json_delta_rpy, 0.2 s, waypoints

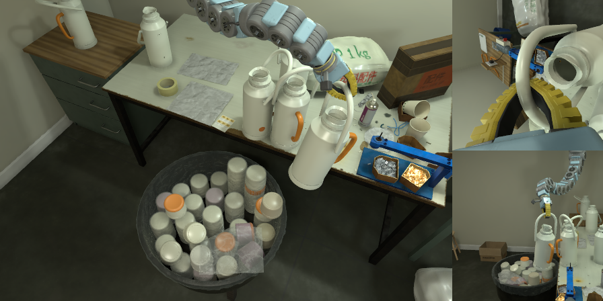R 865 -207 461, 64 21 -74, -63 -41 -66, 0. Base. Camera 871 -989 1088, -30 54 -78, 89 45 -3

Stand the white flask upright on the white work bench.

{"arm": {"position": {"x": 21.9, "y": 89.6, "z": 0.0}, "rotation": {"roll": -0.7, "pitch": -0.9, "yaw": 4.0}}, "base": {"forward": 0.0, "left": -0.3, "turn_left": 0.0}}
